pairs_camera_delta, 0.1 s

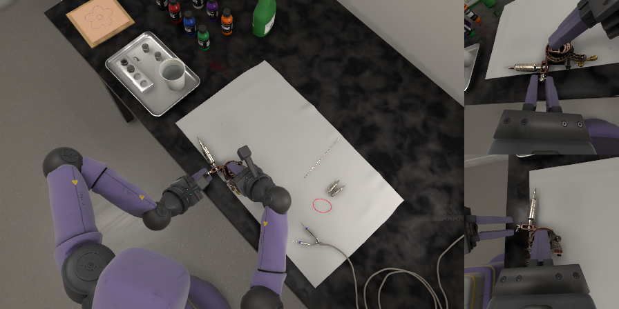R 2 33 1036, -54 -38 75, 75 -62 23, 0. L -70 55 1041, 55 -46 70, 52 84 15, 13. Camera 1034, 1 -33 -94

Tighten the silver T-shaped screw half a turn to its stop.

R: position x=+0 y=+1 z=+3 rotation rx=-0.3 ry=+0.3 rz=-0.1 grip=+1 | L: position x=-1 y=-3 z=-1 rotation rx=-6.6 ry=+5.6 rz=-2.0
